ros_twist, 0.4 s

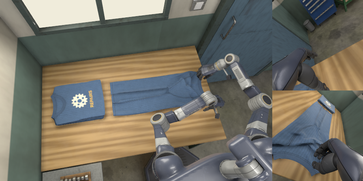R 602 -229 86, 0 0 -100, 9 100 0, 13, tips 15 33 124, 21 61 126, 4 61 125, -12 62 122, -28 64 109. L 384 -233 79, -1 2 -100, -9 100 2, 96, tips 15 12 123, 21 -104 125, 4 -106 126, -13 -107 122, -28 -103 103. Base. Camera 82 356 1314, 38 -8 -92, -18 -98 2

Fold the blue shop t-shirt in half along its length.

right_twist: {linear: {x: 0.003, y: 0.001, z: -0.003}, angular: {x: 0.00, y: 0.00, z: 0.00}}
right_gripper: {position: 0.013}
right_thumb: {thumb_x: 0.000, thumb_y: 0.000, thumb_z: 0.000}
right_index: {index_x: 0.000, index_y: 0.000, index_z: 0.000}
right_middle: {middle_x: 0.000, middle_y: 0.000, middle_z: 0.000}
right_ring: {ring_x: 0.000, ring_y: 0.000, ring_z: 0.000}
right_little: {little_x: 0.000, little_y: 0.000, little_z: 0.000}
left_twist: {linear: {x: 0.004, y: 0.001, z: -0.002}, angular: {x: 0.00, y: 0.00, z: 0.00}}
left_gripper: {position: 0.096}
left_thumb: {thumb_x: 0.000, thumb_y: 0.000, thumb_z: 0.000}
left_index: {index_x: 0.000, index_y: 0.000, index_z: 0.000}
left_middle: {middle_x: 0.000, middle_y: 0.000, middle_z: 0.000}
left_ring: {ring_x: 0.000, ring_y: 0.000, ring_z: 0.000}
left_little: {little_x: 0.000, little_y: 0.000, little_z: 0.000}
cmd_vel: {linear: {x: 0.129, y: 0.020}, angular: {z: -0.001}}
